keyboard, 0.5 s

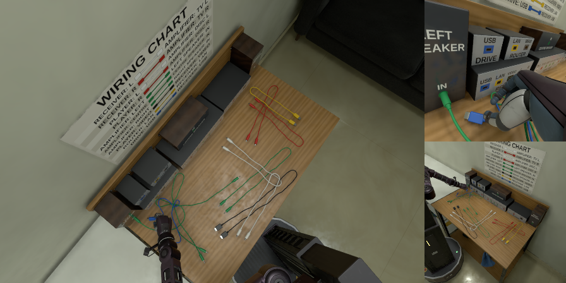R -250 1182 -53, -49 86 15, 8 -12 99, 5, tips 13 27 103, 13 52 104, 5 37 61, -8 34 55, -18 33 49. Base. Camera 1240, 0 97 24, 100 0 0

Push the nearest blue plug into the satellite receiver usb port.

> a10 f12 w1 i17 q6 l1 z4 thumb 0 -4 2 index 0 3 2 middle 0 0 1 ring 0 0 1 little 0 0 1
